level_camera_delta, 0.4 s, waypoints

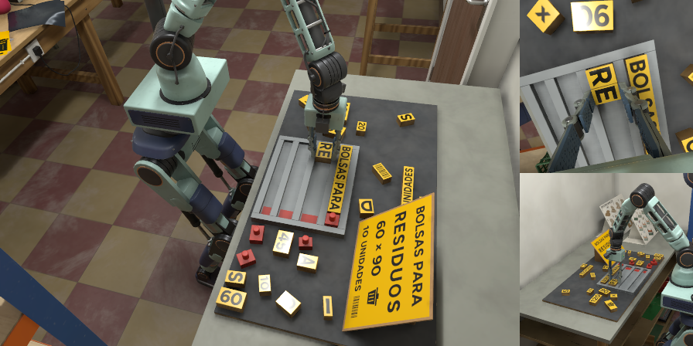R 111 811 779, 2 100 8, 96 0 -27, 43. Base. Camera 869, -6 75 66, 100 8 0

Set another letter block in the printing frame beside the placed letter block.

R500501500500500500515 B500500500
